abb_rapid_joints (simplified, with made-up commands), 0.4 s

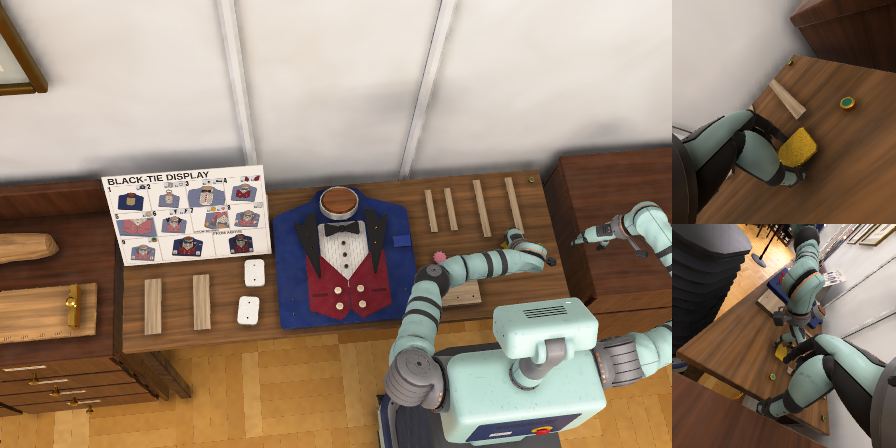R joints 21 78 -10 106 137 -91 -28, 400 -339 999, -1 0 -100, 21 98 0, 40, tips 13 3 104, 12 76 105, 6 36 63. L joints 75 -4 -75 67 58 -99 118, 466 -172 875, 2 0 -100, -100 1 -2, 26, tips 13 -13 105, 13 -68 106, 6 -36 62. Torso joints 280. Base. Camera -230 485 2761, 40 -8 -91, -12 -99 3
T_ROB_R: MoveAbsJ [21.4,77.5,-10.3,106.4,137.3,-91.1,-27.6], v10, fine, tool0;
T_ROB_R: g_MoveTo 40.5;
T_ROB_R: Set_thumb [12.6,2.9,104.4];
T_ROB_R: Set_index [12.1,75.7,105.2];
T_ROB_R: Set_middle [5.5,36.1,62.6];
T_ROB_L: MoveAbsJ [75.5,-4.3,-75.2,66.5,57.7,-98.7,118.5], v10, fine, tool0;
T_ROB_L: g_MoveTo 26.5;
T_ROB_L: Set_thumb [12.8,-13.0,104.7];
T_ROB_L: Set_index [12.9,-67.9,105.8];
T_ROB_L: Set_middle [5.6,-36.4,61.9];
Set_torso [280.3];
Set_base [0.0,0.0,0.0];

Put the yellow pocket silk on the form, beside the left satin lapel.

T_ROB_R: g_MoveTo 40.6;
T_ROB_R: Set_thumb [12.7,2.8,104.4];
T_ROB_R: Set_index [12.1,76.4,105.4];
T_ROB_R: Set_middle [5.6,36.2,61.8];
T_ROB_L: g_MoveTo 8.2;
T_ROB_L: Set_thumb [12.8,-17.9,103.8];
T_ROB_L: Set_index [12.8,-60.0,104.9];
T_ROB_L: Set_middle [5.6,-36.4,62.0];
Set_base [0.0,-0.2,0.0];
